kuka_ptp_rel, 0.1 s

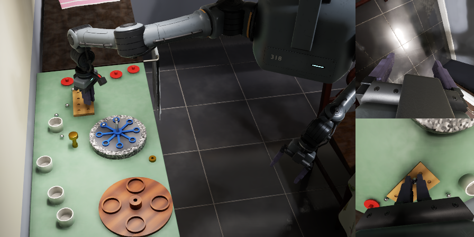R joints 91 44 113 77 67 5 -116, 169 -748 909, 1 0 -100, 99 -10 1, 14. L joints -52 5 -25 127 0 -55 11, 161 34 789, 26 -38 -89, -15 -92 35, 94. Torso joints 469. Base. Camera 1464 86 2193, -69 -25 -68, -34 94 0

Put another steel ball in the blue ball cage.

R: PTP_REL {A1 1.39, A2 -3.25, A3 -0.04, A4 2.63, A5 -0.77, A6 0.20, A7 0.77}
R: GRIP(9.3)
L: PTP_REL {A1 -0.01, A2 -0.10, A3 0.04, A4 -0.01, A5 -0.02, A6 -0.02, A7 -0.09}
